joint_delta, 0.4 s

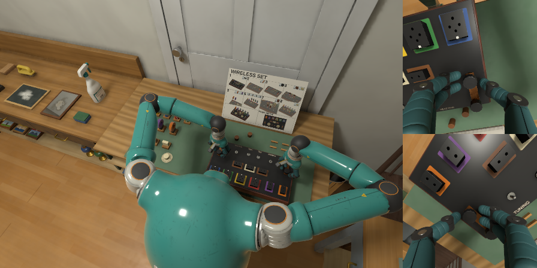R joints 85 82 -82 124 -91 74 -165, 377 -273 105, 0 -1 -100, 70 72 0, 31, tips 0 -25 145, 12 23 146, -12 24 146. L joints 98 47 -85 116 -91 77 165, 375 62 105, 1 0 -100, 26 97 0, 32, tips 0 25 146, 12 -24 147, -12 -23 146. Torso joints 471. Base. Camera -171 -143 1118, 50 27 -82, 36 -93 -8

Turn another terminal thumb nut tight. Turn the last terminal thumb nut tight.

R500500500500500500501489t500507500i500495500m500495500 L500500500500500500499489t500493500i500507500m500505500 B500500500
